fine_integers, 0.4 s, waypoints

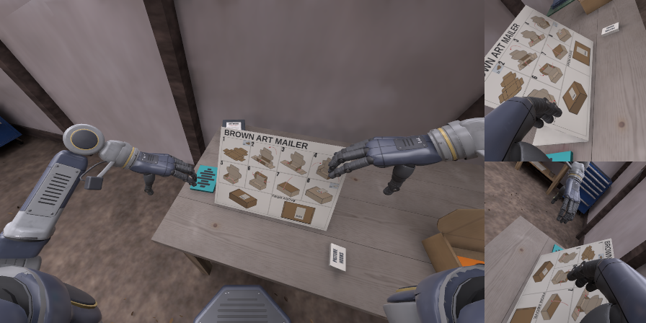R 342 -270 296, 4 13 -99, 30 94 14, 96, tips 15 -16 121, 21 109 122, 4 110 124, -13 111 119, -28 109 99. L 406 213 176, -2 -10 -99, -21 97 -9, 96, tips 15 19 119, 21 -113 120, 4 -114 121, -12 -114 118, -28 -111 98. Base. Head 0 48. Camera 110 0 625, 67 0 -74, 0 -100 0
34223,-27007,29623,4830,30731,2145,9600,1503,-1623,12092,2091,10936,12211,384,10985,12354,-1252,11125,11936,-2849,10856,9940,40602,21296,17571,3328,-30862,1496,9600,1483,1891,11909,2083,-11265,12029,392,-11358,12132,-1224,-11407,11769,-2816,-11107,9757,0,0,0,4,8385

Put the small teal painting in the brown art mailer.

34278,-27003,29606,4830,30740,2149,9600,1543,-1625,12080,2088,10999,12208,429,11021,12341,-1249,11082,11924,-2846,10844,9948,48489,22662,14353,-2577,-30250,905,9600,1489,1892,11894,2078,-11282,12022,395,-11312,12096,-1236,-11453,11714,-2793,-11118,9742,-8,-20,-1,-19,8377
